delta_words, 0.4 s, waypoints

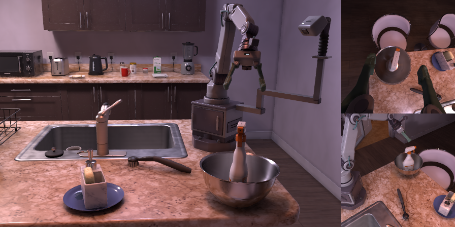R 238 188 1094, -15 79 -59, -96 1 26, 100. Camera 574, 0 25 97, 100 -1 0

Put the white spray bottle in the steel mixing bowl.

R up 8 away 2 tipaway 0
